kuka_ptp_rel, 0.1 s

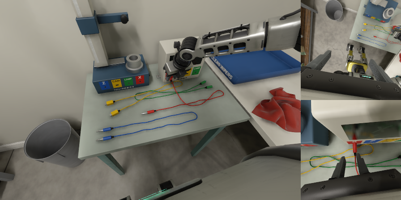R joints 94 50 -119 94 72 -47 49, 536 -270 86, 38 3 -93, 8 -100 0, 30. L joints 166 19 -136 65 154 -115 30, 357 189 607, 0 0 -100, 0 -100 0, 110. Torso joints 430. Base. Head -18 52. Camera 111 -23 516, 59 -19 -79, -31 -95 0

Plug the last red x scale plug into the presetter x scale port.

R: PTP_REL {A1 0.12, A2 0.45, A3 0.16, A4 0.92, A5 1.43, A6 0.37, A7 -4.21}
